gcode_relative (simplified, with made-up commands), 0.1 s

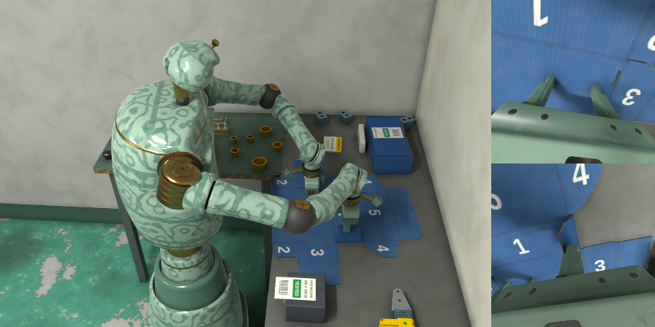R 549 -73 59, -1 -1 -100, -6 -100 1, 0. L 459 125 15, 0 0 -100, 10 100 0, 70. Base. Camera 260 -1200 1222, -2 79 -61, 100 -2 -5

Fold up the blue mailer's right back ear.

T1 G91 G1 X0.2 Y6.6 Z-8.5
T2 G91 G1 X0.0 Y0.0 Z0.0 A0.0 B0.0 C0.0 S70.1
